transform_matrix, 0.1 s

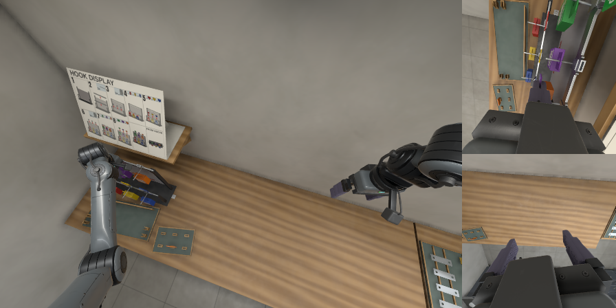R 391 -348 546, 0 0 -100, 0 -100 0, 94. L 478 529 326, 1 16 -99, 97 -24 -3, 2. Head 4 62. Camera 224 4 1066, 47 3 -88, 7 -100 0
right matrix: 1.000 -0.001 0.001 0.391 -0.001 -1.000 0.000 -0.348 0.001 0.000 -1.000 0.546; gripper: 0.094
left matrix: 0.240 0.971 0.010 0.478 0.958 -0.239 0.158 0.529 0.156 -0.029 -0.987 0.326; gripper: 0.002
head: 0.068 1.081

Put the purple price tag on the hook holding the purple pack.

right matrix: 1.000 -0.002 0.000 0.391 -0.002 -1.000 0.000 -0.348 0.000 0.000 -1.000 0.546
left matrix: 0.242 0.970 0.000 0.523 0.957 -0.238 0.166 0.550 0.161 -0.040 -0.986 0.353; gripper: 0.000
